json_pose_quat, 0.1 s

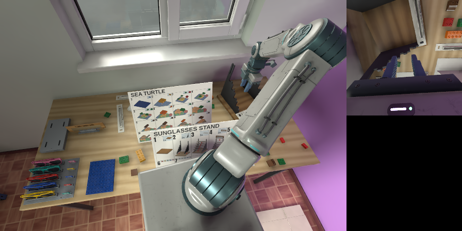R 490 -391 202, -1 -2 -100, -100 3 1, 32. Base. Head -14 57. Camera -9 133 871, 52 -13 -84, -25 -97 0
{"arm": {"position": [0.490, -0.391, 0.202], "rotation": [0.009, 0.698, -0.716, 0.003], "gripper": 0.032}, "base": [0.000, 0.000, 0.000], "head": [-0.250, 0.999]}

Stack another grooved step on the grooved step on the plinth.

{"arm": {"position": [0.513, -0.344, 0.224], "rotation": [0.006, 0.642, -0.767, 0.001]}}
